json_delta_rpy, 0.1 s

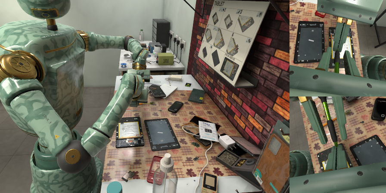R 450 -4 126, -1 67 -74, 100 1 -1, 1. L 449 25 151, 1 -71 -70, -100 -1 -1, 30. Base. Camera 552 -714 553, -8 87 -48, 100 10 1

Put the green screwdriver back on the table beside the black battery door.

{"right": {"grip": 0.00}, "left": {"position": {"x": -0.4, "y": 13.8, "z": 13.5}}}
